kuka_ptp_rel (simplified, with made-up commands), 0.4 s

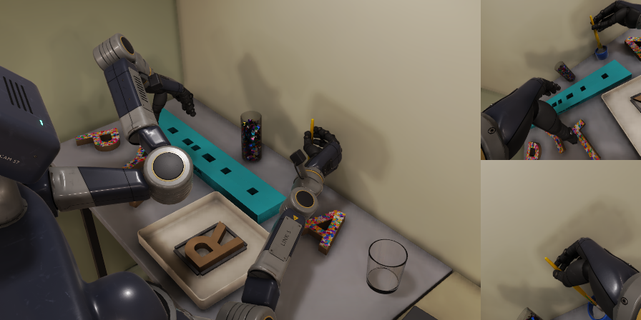R joints -8 53 -21 46 -48 2 146, 774 66 189, 48 88 0, 86 -47 19, 4, tips 16 35 125, 22 55 126, 5 53 125, -13 49 122, -28 50 109. L joints -26 92 61 96 -59 -102 -58, 525 302 234, 0 0 -100, -100 0 0, 96, tips 15 12 123, 21 -106 124, 4 -106 125, -13 -107 122, -28 -104 102. Torso joints 461. Base. Camera -89 -632 926, 53 60 -59, 73 -68 -2

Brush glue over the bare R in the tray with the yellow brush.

R: PTP_REL {A1 3.26, A2 1.98, A3 -8.04, A4 1.80, A5 9.93, A6 -3.23, A7 -3.32}
R: GRIP(0.0)
L: PTP_REL {A1 8.55, A2 7.21, A3 2.20, A4 -7.49, A5 -3.19, A6 -0.41, A7 -3.73}
SET_torso({t1 0.9})
